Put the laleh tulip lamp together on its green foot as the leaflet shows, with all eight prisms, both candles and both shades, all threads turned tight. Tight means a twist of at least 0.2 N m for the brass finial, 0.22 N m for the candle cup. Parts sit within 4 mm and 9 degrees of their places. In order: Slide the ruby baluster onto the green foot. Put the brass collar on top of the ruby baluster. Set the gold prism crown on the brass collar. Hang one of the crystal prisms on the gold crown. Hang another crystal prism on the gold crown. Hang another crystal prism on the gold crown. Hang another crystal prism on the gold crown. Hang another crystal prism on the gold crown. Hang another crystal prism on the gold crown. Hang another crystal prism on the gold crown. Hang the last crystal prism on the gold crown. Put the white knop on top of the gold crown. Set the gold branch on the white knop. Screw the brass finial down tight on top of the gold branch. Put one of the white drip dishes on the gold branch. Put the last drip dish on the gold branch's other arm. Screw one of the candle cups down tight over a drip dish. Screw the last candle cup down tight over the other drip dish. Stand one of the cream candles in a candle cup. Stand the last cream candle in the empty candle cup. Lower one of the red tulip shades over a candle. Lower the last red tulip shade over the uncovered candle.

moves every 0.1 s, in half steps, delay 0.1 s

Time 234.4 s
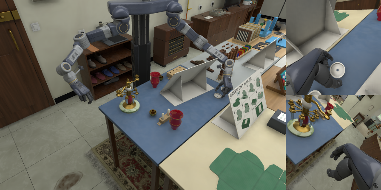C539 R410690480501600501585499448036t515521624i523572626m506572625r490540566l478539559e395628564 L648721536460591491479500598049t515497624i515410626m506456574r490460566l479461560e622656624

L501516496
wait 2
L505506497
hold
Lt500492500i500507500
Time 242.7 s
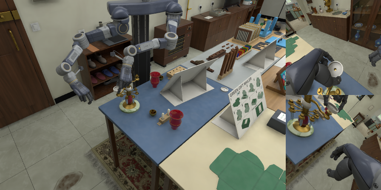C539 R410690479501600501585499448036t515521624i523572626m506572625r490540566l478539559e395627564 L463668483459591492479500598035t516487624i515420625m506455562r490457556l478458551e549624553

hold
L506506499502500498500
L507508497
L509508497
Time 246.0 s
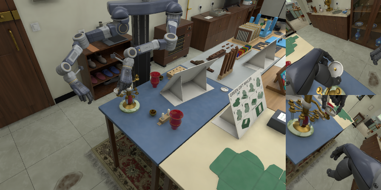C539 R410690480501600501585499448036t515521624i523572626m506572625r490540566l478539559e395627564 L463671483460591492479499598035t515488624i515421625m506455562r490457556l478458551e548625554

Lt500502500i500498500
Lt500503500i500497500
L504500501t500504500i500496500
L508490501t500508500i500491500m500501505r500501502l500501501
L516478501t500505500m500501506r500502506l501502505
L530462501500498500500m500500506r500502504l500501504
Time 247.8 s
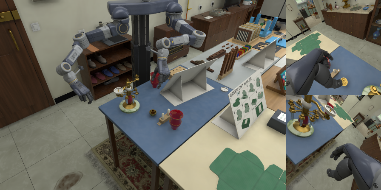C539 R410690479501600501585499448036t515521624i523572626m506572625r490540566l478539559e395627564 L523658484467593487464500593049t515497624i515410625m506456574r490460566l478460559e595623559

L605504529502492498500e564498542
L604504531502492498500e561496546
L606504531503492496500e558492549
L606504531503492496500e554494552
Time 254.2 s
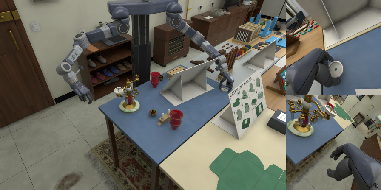C539 R410690480501600501585499448036t515521624i523572626m506572625r490540566l478539559e395627564 L667724555489598487424500565035t515488624i516421625m506456572r490460564l479460557e620655646

L505480497m500500497r500500497l500500498
L508460491m500500497r500500497l500500498
L521448475m500500497r500500497l500499498
L531440461
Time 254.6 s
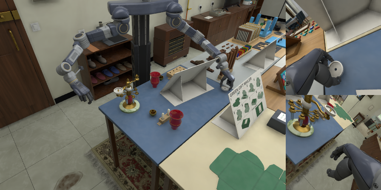C539 R411690479501600501585499448036t515521624i523572626m506572625r490540566l478539559e395627564 L667720555489598487424500565034t515488624i515421625m506456568r490460561l479460555e621653647

L526428466m500500497r500499498l500499498e533454486
L514416476e528450501
L493412484500504500500e520454512
L470412484500506500500m500499498r499499499l500499499e515456517
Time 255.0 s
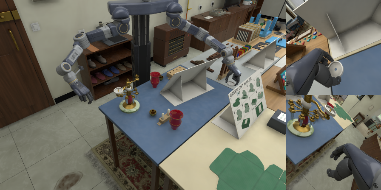C539 R411690479501600501585499448036t515521624i523572626m506572625r490540566l478539559e395627564 L672702548489598487424500565034t515488624i515421625m506456564r490459558l478459552e627645643

L449420481500508500500e514460515
L431430475500512502500e512464510
L421440474500512502500r500499499e512468502
L416448471500512502500e511474494
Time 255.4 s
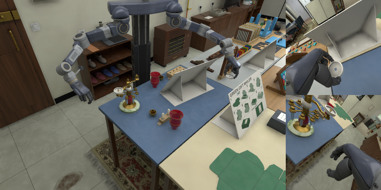C539 R410690480501600501585499448036t515521624i523572626m506572625r490540566l478539559e395627564 L661683544488598487428501570035t515488624i515421625m506455563r490459557l478458551e630638645

L414452470502514500500e514470488
L414454470502512500500e516468479
L412454468500512502500e516470470
L412454468500512502500e517468462
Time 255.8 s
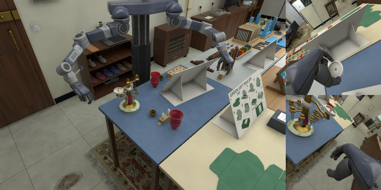C539 R410690480501600501585499448036t515521624i523572626m506572625r490540566l478539559e395627564 L641671538488599489435501576035t515488624i515421625m506455563r490458556l478458551e632633642

L412454470500512502500e516466454
L412454470500512502500e515464450
L412456470500514500500e513460439
L412456470500514500500e509458428
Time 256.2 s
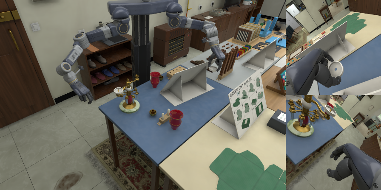C539 R410690480501600501585499448036t515521624i523572626m506572625r490540566l478539559e395627564 L623661533486598489441501581035t515488624i515421625m506455563r490458556l478458551e635628633

L410458472502512502500e506458424
L407462473502512502500e500456419
L403468476500512500500e496458418
L400474480500512500500e491464415
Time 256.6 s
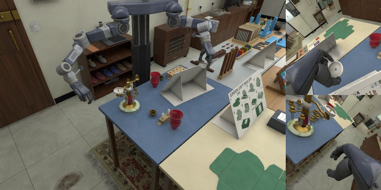C539 R410690480501600501585499448036t515521624i523572626m506572625r490540566l478539559e395627564 L602651527485599491449500586035t515488624i515421625m506455563r490458556l478458551e636620618

L399482484500512502500e483468414
L399492488500512502500e475468412
L398500492500512500500e468470409
L397506496500512500500e458472407
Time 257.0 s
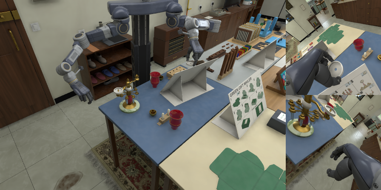C539 R410690479501600501585499448036t515521624i523572626m506572625r490540566l478539559e395627564 L576645523484598492458500591035t515488624i515421625m506455563r490458556l478458551e633615601

L396514500500512502500e453476410
L398520502500512502500
L398524504500512502500
L397526506500512500500e430486412
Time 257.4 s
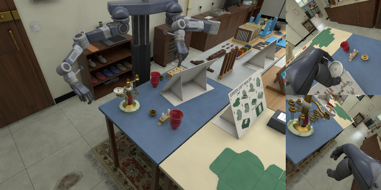C539 R410690479501600501585499448036t515521624i523572626m506572625r490540566l478539559e395627564 L555646523484598494466500594035t515488624i515421625m506455563r490458556l478458551e625613584

L399528506500512500500e423484417
L399526506500512502500
L399528506500512502500
L399528506500512500500e404494434
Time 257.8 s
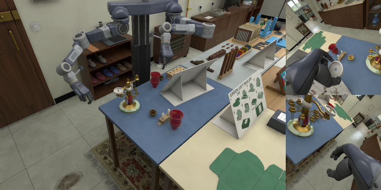C539 R410690479501600501585499448036t515521624i523572626m506572625r490540566l478539559e395627564 L532651524483598495475500597035t515488624i515421625m506455563r490458556l478458551e610613568

L399528506500512500500
L399528506500512500500
L405530507500512502500e403502462
L415536507500512502500
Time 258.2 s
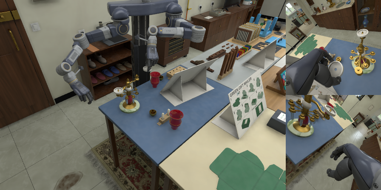C539 R410690479501600501585499448036t515521624i523572626m506572625r490540566l478539559e395627564 L505658526483599497485500599035t515488624i515421625m506455563r490458556l478458551e591614556

L440536503500508502500
L467534502500504500500
L490520498
L500510498500502502500
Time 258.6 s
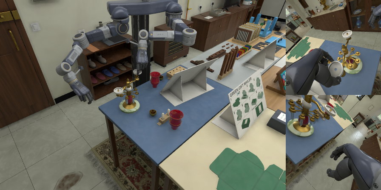C539 R410690480501600501585499448036t515521624i523572626m506572625r490540566l478539559e395627564 L491665527483599498491500600035t515488624i515421625m506455563r490458556l478458551e578618553

L504504499
hold
hold
hold
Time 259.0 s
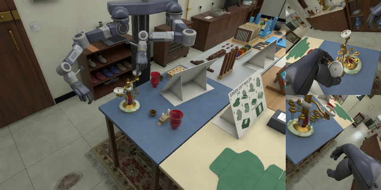C539 R410690479501600501585499448036t515521624i523572626m506572625r490540566l478539559e395627564 L490666527482598498492500600035t515488624i515421625m506455563r490458556l478458551e578618553

L502500498
L502500498
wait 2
L502504498
L502508500
L502510500
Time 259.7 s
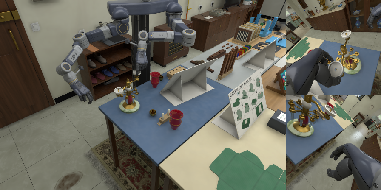C539 R410690480501600501585499448036t515521624i523572626m506572625r490540566l478539559e395627564 L490665527482598498492500600035t515488624i515421625m506455563r490458556l478458551e578618553

L502512500
L504512501
L504512501
L504512499
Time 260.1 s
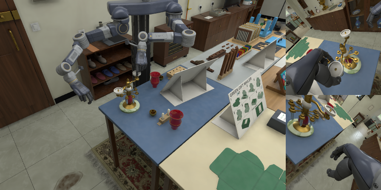C539 R410690479501600501585499448036t515521624i523572626m506572625r490540566l478539559e395627564 L490667528482598498492500600035t515488624i515421625m506455563r490458556l478458551e578619553

L502512498
L502512498e485488495
L504514499e480490496
L504514499
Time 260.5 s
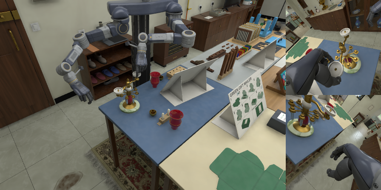C539 R410690479501600501585499448036t515521624i523572626m506572625r490540566l478539559e395627564 L490669528482598498492500600035t515488624i515421625m506455563r490458556l478458551e578620553

L504512499
L504510499
hold
hold
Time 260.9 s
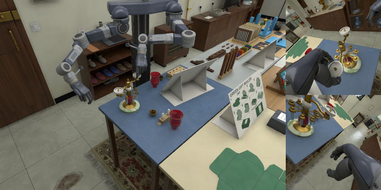C539 R410690480501600501585499448036t515521624i523572626m506572625r490540566l478539559e395627564 L490671528482598498492500600035t515488624i515421625m506455563r490458556l478458551e578621553

L502504498t501488499i501511499
Lt500496500i500504500
Lt500501500i500499500
Lt500502500i500498500
Lt500503500i500497500
L505502497t500504500i500496500
L507492497t500507500i500492500m500501505r500500503l501502502
L509478497t500505500i500494500m500501506r500501504l500501503
L513462496m500500506r500502507l501502506
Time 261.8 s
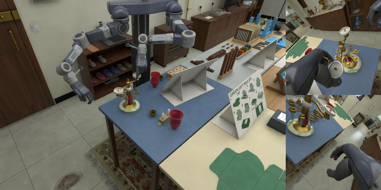C539 R410690479501600501585499448036t515521624i523572626m506572625r490540566l478539559e395627564 L490671528482598498492500600043t515493624i515415625m506456563r490458557l478459552e578620553

L522450490m500500506
L541456467m500500506r500501505l500500503e522462502
L559468444r500500502l500500502
L570482429r500500502l500500502
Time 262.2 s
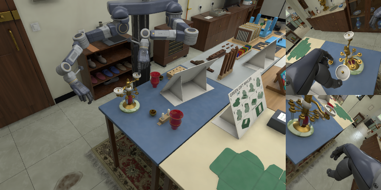C539 R410690480501600501585499448036t515521624i523572626m506572625r490540566l478539559e395627564 L495661525482598498492501600048t515496624i515411625m506456572r490460564l479460557e583615554

L575496424e540492515
L580506427e538496517
L585512434e537500519
L590520443e542506524
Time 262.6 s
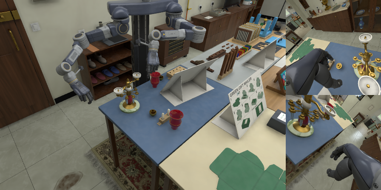C539 R411690479501600501585499448036t515521624i523572626m506572625r490540566l478539559e395627564 L511658509482598498492500600048t515496624i515411625m506456574r490460566l479460559e596615559

L594526454e546506529
L598530465e547508533
L600536473e543512534
L601538482e542514538
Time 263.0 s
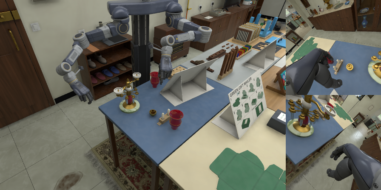C539 R410690479501600501585499448036t515521624i523572626m506572625r490540566l478539559e395627564 L531663499482598498492500600048t515496624i515411625m506456574r490460566l479460559e608618567

L600540488e540512540
L599544493e535516541
L594542497e533516543
L578536498e525506533
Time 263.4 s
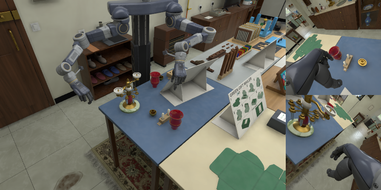C539 R410690480501600501585499448036t515521624i523572626m506572625r490540566l478539559e395627564 L553671496482598498492500600048t515496624i515411625m506456574r490460566l479460559e619624578

L557528498
L531516497
hold
L502504498
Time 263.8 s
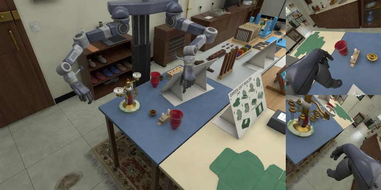C539 R410690480501600501585499448036t515521624i523572626m506572625r490540566l478539559e395627564 L565677496482598498492501600048t515496624i515411625m506456574r490460566l479460559e623626585

hold
hold
R504494499e500490500 L504496501e497482491
R502482498e500478500 L502484498e497470491
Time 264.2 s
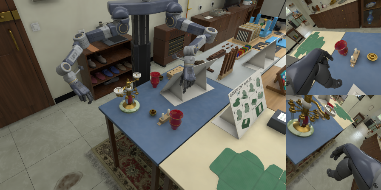C539 R410690480501600501585499448036t515521624i523572626m506572625r490540566l478539559e395627564 L565677496482598498492500600048t515496624i515411625m506456574r490460566l479460559e623626585

R502470500e500464500 L502470498e496458491
R502460500e500454500 L502460498e496450491
R504450501e498450500 L504452499e497444491
R504452499e498452500 L504454499e497446491
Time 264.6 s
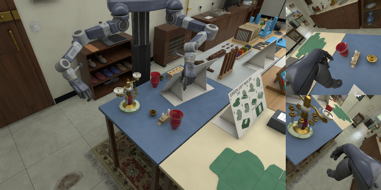C539 R410683480501600501585499448036t515521624i523572626m506572625r490540566l478539559e395620564 L565669496482598498492500600048t515496624i515411625m506456574r490460566l479460559e623620585

R502458498e500456500 L502460498e496450491
R502460498e500456500 L502462498e496450491
R504464499e500456500 L502466498e496452491
R504462499e500456500 L504464499e496452491
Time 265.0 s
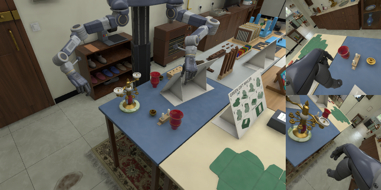C539 R410672479501600501585499448036t515521624i523572626m506572625r490540566l478539559e395611564 L565659496482598498492500600048t515496624i515411625m506456574r490460566l479460559e623610585

R504462499e500456500 L504464499e496450491
R502462500e500456500 L504462499e496450491
R502462500e500456500 L502462498e496450491
R502458498e500454500 L502462498e496448489
